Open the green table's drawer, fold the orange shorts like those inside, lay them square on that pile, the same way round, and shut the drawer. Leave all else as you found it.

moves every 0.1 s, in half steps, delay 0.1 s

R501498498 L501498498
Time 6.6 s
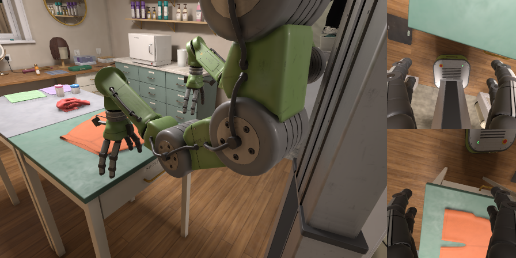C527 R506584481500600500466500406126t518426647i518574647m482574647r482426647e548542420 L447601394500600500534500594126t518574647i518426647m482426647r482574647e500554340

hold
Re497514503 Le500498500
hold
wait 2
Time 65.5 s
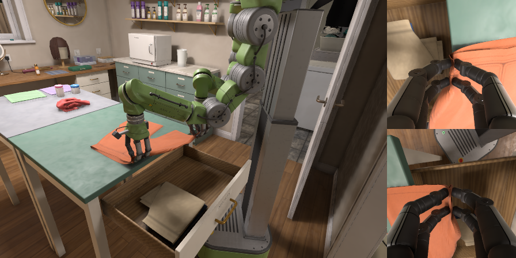C527 R513614469500600499577500436000t518490646i518506647m482507647r482491647e554570532 L454615420500600501427499568000t519508646i518494647m482492646r482507647e526573438

hold
hold
hold
R494472508500500502500 L497482505
R486444512499500502500 L490466509
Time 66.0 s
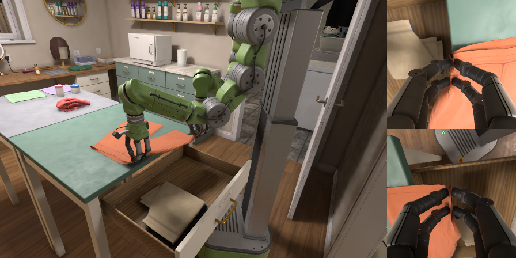C527 R513613469500600499577500436000t518490646i518506647m482507647r482491647e554570531 L454615420500600501427500568000t519508646i518494647m482492646r482507647e526573438

R481434515497498503500 L486460512498498500500
R480438517497498503500e497458503 L486464512498496500500e488492501
R476442518497498503500 L487466514
R474448521497498503500 L485468514500498500500
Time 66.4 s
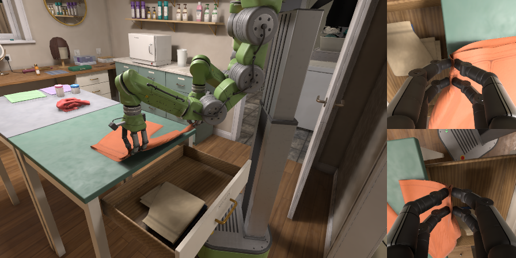C527 R508599472498600497577500437000t518490646i518506647m482507647r482491647e553564532 L450607422500600500425500567000t519508646i518494647m482492646r482507647e522571438

R472456521497498503500 L484474512500496500500
R470462522497498503500 L483478513
R469470524497498503500 L481482515500496500500
R463472526497498503500 L481484515500496500500
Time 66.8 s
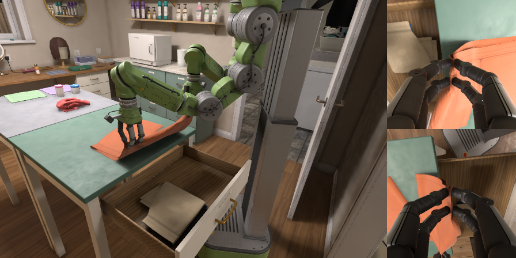C527 R501590476496600494578499438000t518490646i518506647m482507647r482491647e552558532 L446602425500600500424500565000t519508646i518494647m482492646r482507647e518567438

R460476529496498501500 L480486517500496500500
R456478532494496501500 L478486518500496502500
R454478532492496502500 L478488518500496502500
R453478534492496502500 L476488518500496500500
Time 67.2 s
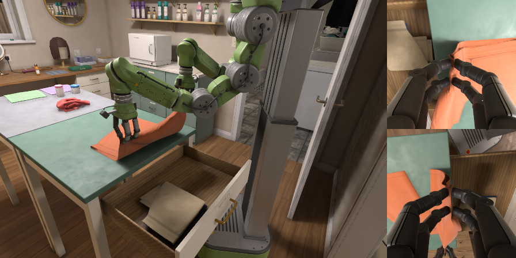C527 R491585483495599489580497440000t518490646i518506647m482507647r482491647e549555533 L441599429499600500422500562000t519508646i518494647m482492646r482507647e512565439

R449482535494496501500 L476490520500494500500
R447484536494498501500 L474490521500494502500
R449486535494498501500 L476492518500494502500
R449488535496496501500 L476492518500496500500
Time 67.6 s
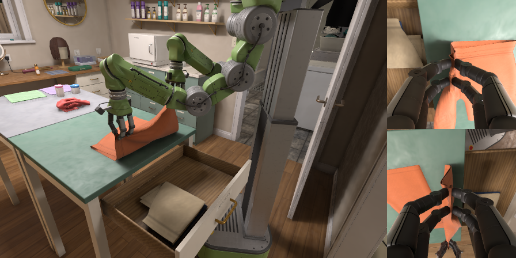C527 R480582489495599485581495442000t518490646i518506647m482507647r482491647e545553533 L435598432499600500419499559000t519508646i518494647m482492646r482507647e508563440

R451492535496496501500 L476494518500496500500
R451494533498496500500 L476496518500496502500
R453498533498496500500 L476498518500494502500
R454502532500496498500 L476498518500494500500
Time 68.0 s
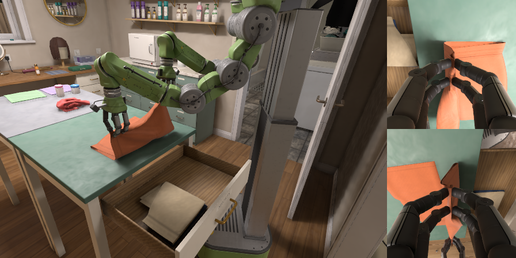C527 R469581496496598482583493445000t518490646i518506647m482507647r482491647e538551533 L430597436499600500418499557000t519508646i518494647m482492646r482507647e503561441

R454506532499496496500 L478500518500496500500
R453506533499496494500 L478504518500496502500
R451510533499494494500 L476506518500494502500
R450512531499494494500 L476506518500494500500
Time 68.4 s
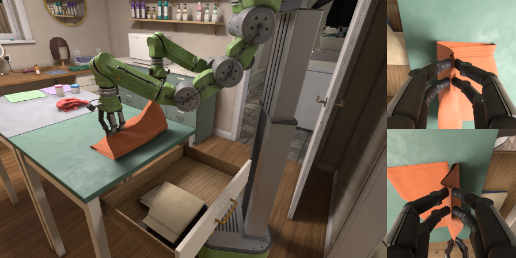C527 R459582503501598481584489448000t518490646i518506647m482507647r482491647e529548534 L424598440500600500415499553000t519508646i518494647m482492646r482507647e498560442

R452516531498496492500 L477506516498494500500
R456516530498496492500 L477508516
R458518529498496492500 L479510516500496502500
R460520529500496492500 L481510515500496502500
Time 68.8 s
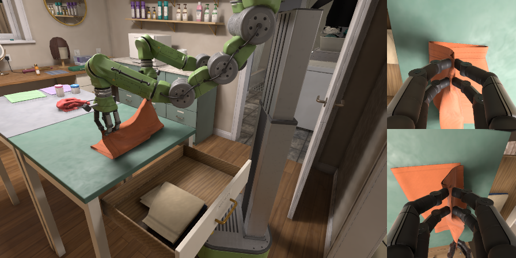C527 R448586509509598480586483451000t518490646i518506647m482507647r482491647e518545535 L418601443500600500414500550000t519508646i518494647m482492646r482507647e494557444

R463520526500496492500 L483510515500496502500
R468518522499496494500 L484508512500496500500
R483510515 L492504508
Re492474502 Le496478501
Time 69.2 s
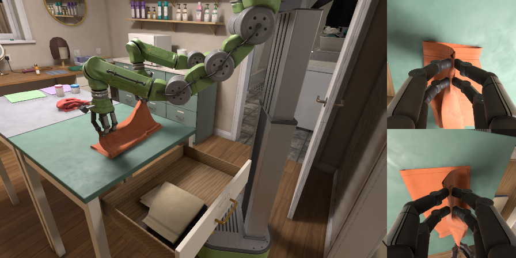C527 R440591514515597480586477454000t518490646i518506647m482507647r482491647e507542536 L414603446500600500412500548000t519508646i518494647m482492646r482507647e491555445

L504496501500500502500
Re498478499 Le500484498
Re498482500 Le498492500
hold
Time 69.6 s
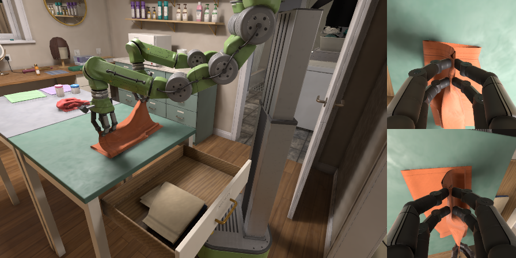C527 R440590514515597480586477454000t518490646i518506647m482507647r482491647e507540537 L414603446499600500412499548000t519508646i518494647m482492646r482507647e491552446

hold
hold
hold
hold
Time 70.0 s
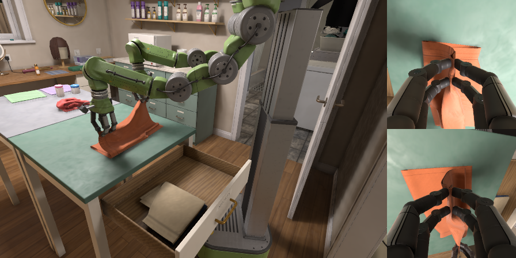C527 R440591514515597480586477454000t518490646i518506647m482507647r482491647e507539537 L414603446499600500412500548000t519508646i518494647m482492646r482507647e491552446

hold
hold
hold
Re492502500 L502498500e492500500
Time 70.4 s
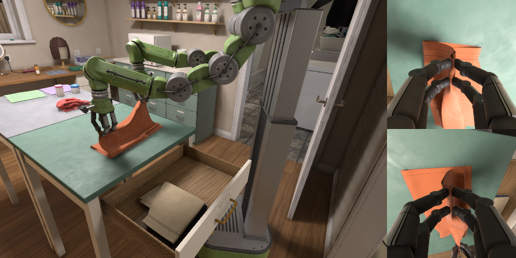C527 R440591514515597480586477454000t518490646i518506647m482507647r482491647e507539537 L414603446499600500412499548000t519508646i518494647m482492646r482507647e491552446

Re492506500 L502496500e491506498
Re492506500 Le492510500
R502496500e491504498 L502496501500500500500e492508500
Re491504498 Le492506500
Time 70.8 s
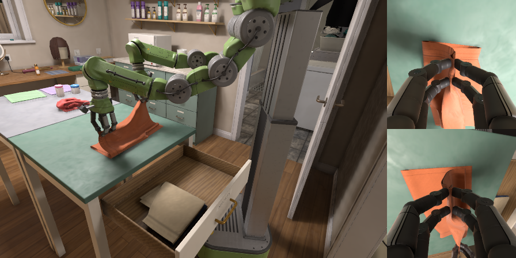C527 R440591514515597480586477454000t518490646i518506647m482507647r482491647e507540537 L414603446499600500412499548000t519508646i518494647m482492646r482507647e491554445

Re492504500 Le494504500
R504498501e494502500 Le494502500
Re494500500 Le494500500
Re494500500 Le496500499
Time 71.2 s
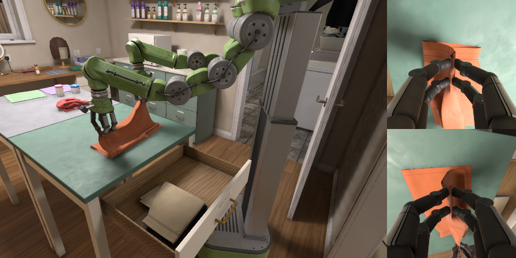C527 R440590514515597480586477454000t518490646i518506647m482507647r482491647e507541536 L414603446500600500412500548000t519508646i518494647m482492646r482507647e490555445

hold
hold
Re494500500 Le496498499
hold
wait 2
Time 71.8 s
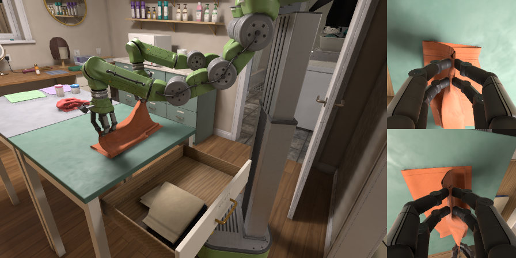C527 R440590514515597480586477454000t518490646i518506647m482507647r482491647e507541536 L414603446500600500412500548000t519508646i518494647m482492646r482507647e490556445

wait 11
R490510509498498499500 L495506505500498498500
R479524516497496495500 L488514509497496497500
R474530519497496495500 L484520512497496495500
R474530519497496495500 L484520512497498495500
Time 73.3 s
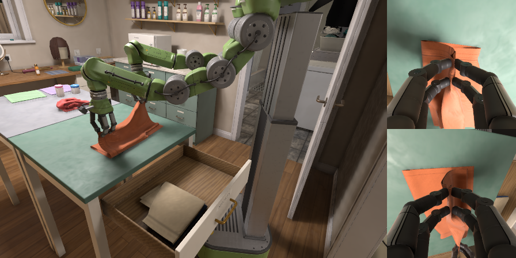C527 R438593515517596479586475455000t519490646i518506647m482507647r482491647e504541537 L413605447501600499411501546000t519508646i518494647m482492646r482507647e488554446

R477530516497498497500t500530481 L486516512497498497500
R481528515497498497500 L490514511498498499500
R485528514498498499500 L492514508498498499500
R484528512 L493516506498498499500
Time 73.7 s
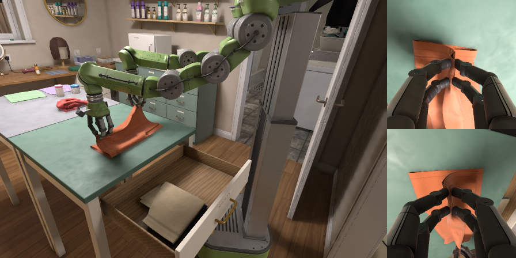C527 R432600519522595477586470458000t519490646i518506647m482507647r482491647e496540539 L409609449505600497411506545000t518508646i518494647m482492646r482507647e484550448

R486530510500498502500 L493516506498498499500
R486530510 L495516505
R488530509502498500500 L495514505500500498500
R490530509504498499500 L497514505
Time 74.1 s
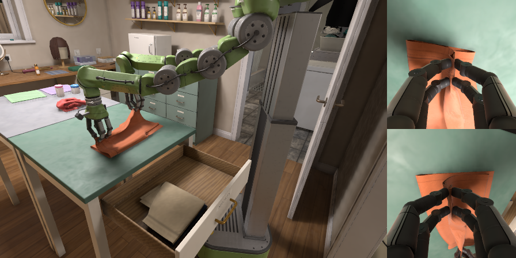C527 R428607521522595477586470459000t519490646i518506647m482507647r482491647e492540540 L407613450506600495410508544000t518508646i518494647m482492646r482507647e480546449

R491528506506500500500 L497512505498498499500
R493530506506500500500 L499512502
R495530505507500502500 L500510502
R497528505507500502500 L502510501500500500500
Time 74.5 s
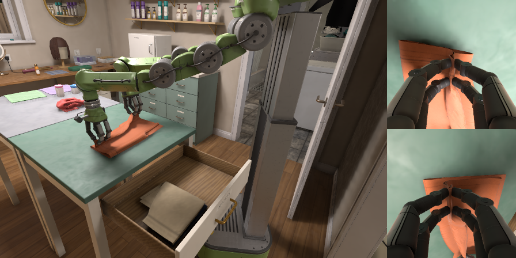C527 R425614523523595481586471459000t519490646i518506647m482507647r482491647e487537539 L405617451508599494410510543000t518508646i518494647m482492646r482507647e476540450

R500516502504500501500 L504504501
L506498500
hold
hold
